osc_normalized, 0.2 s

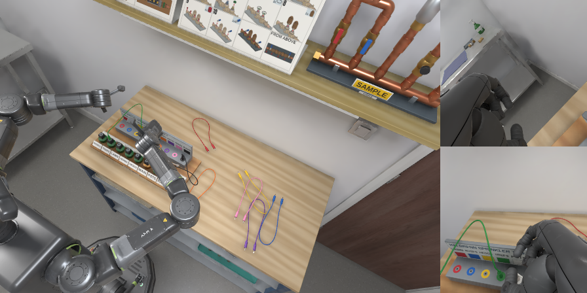R 578 44 1082, 6 68 -73, 100 -9 0, 7, tips 17 31 106, 18 64 108, 6 43 75, -10 40 66, -22 39 60. L 586 320 1052, 6 14 -99, -27 -95 -15, 13, tips 17 -27 107, 17 -67 108, 7 -44 74, -10 -40 66, -22 -39 60. Base. Camera 78 -521 2035, 53 20 -83, 49 -87 10

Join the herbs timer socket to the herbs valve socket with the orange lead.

[-0.001, -0.006, 0.001, 0.000, 0.000, 0.000, 0.85, 0.000, 0.000, 0.000, 0.000, 0.000, 0.000, 0.000, 0.000, 0.000, 0.000, 0.000, 0.000, 0.000, 0.000, 0.000, -0.001, -0.006, 0.002, 0.000, 0.000, 0.000, 0.71, 0.000, 0.000, 0.000, 0.000, 0.000, 0.000, 0.000, 0.000, 0.000, 0.000, 0.000, 0.000, 0.000, 0.000, 0.000, -0.020, -0.106, 0.013]
